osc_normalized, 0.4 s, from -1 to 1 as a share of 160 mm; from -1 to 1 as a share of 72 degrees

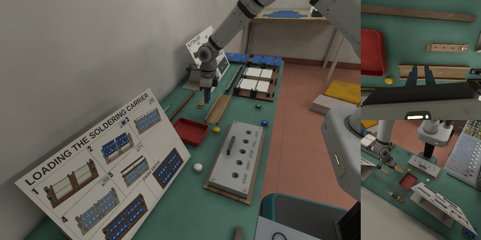R 622 -165 877, 0 0 -100, 1 -100 0, 18. Base. Camera 451 613 1370, 30 -73 -61, -94 -33 -6

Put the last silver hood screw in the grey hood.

[0.130, -0.480, 0.003, -0.002, -0.002, 0.226, 0.67, 0.000, 0.000, 0.000]
